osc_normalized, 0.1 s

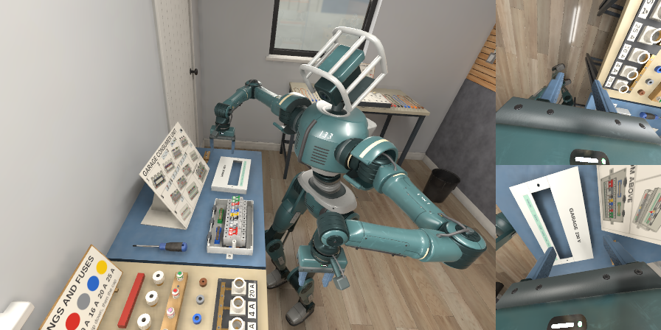R 308 -378 153, 0 -1 -100, 82 -57 0, 90. L 392 375 194, -1 0 -100, 86 -51 -1, 54. Base. Camera 778 611 847, -43 -69 -58, -87 49 6

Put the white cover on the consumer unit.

[-0.004, 0.000, -0.095, 0.000, 0.000, 0.000, -0.63, 0.000, 0.000, 0.000, 0.000, 0.000, 0.000, 0.02, 0.000, 0.000, 0.000]
